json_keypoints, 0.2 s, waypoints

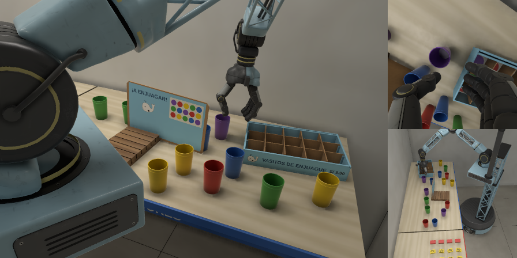R 747 295 132, -5 2 -100, 86 -52 -5, 53, tips 0 -39 176, 30 37 179, 0 37 178, -30 37 178. Base. Camera 47 -386 584, 53 70 -49, 82 -58 5
{"arm": {"points": [752.5, 292.5, 251.5, 716.0, 314.1, 133.5, 778.2, 276.6, 129.8], "thumb": [0.0, -38.9, 176.1], "index": [30.3, 37.2, 178.5], "middle": [0.0, 37.1, 178.2], "ring": [-30.3, 37.3, 178.2]}, "base": [0.0, 0.0, 0.000]}

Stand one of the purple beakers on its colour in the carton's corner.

{"arm": {"points": [745.2, 315.1, 253.4, 706.4, 335.5, 135.0, 776.0, 299.1, 132.0], "thumb": [0.0, -42.6, 176.1], "index": [30.3, 40.4, 178.6], "middle": [0.0, 40.8, 178.2], "ring": [-30.3, 40.0, 178.2]}}
